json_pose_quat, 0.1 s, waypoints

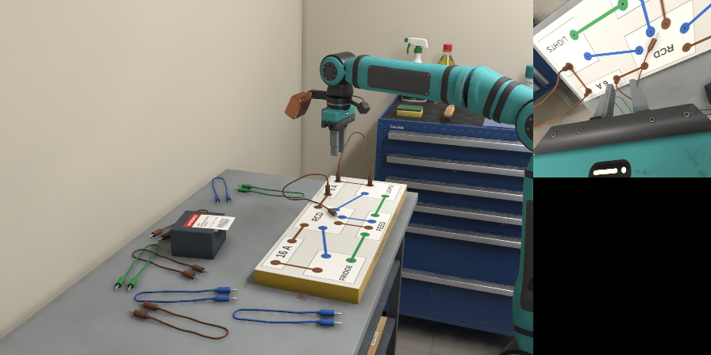R 475 -423 194, 0 1 -100, 58 81 0, 27. Base. Camera 721 1123 703, -3 -93 -35, -100 4 -1
{"arm": {"position": [0.475, -0.423, 0.194], "rotation": [0.003, -0.307, -0.952, -0.002], "gripper": 0.027}, "base": [0.000, 0.000, 0.000]}

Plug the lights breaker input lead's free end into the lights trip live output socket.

{"arm": {"position": [0.494, -0.367, 0.148], "rotation": [0.163, -0.422, -0.888, -0.081]}}
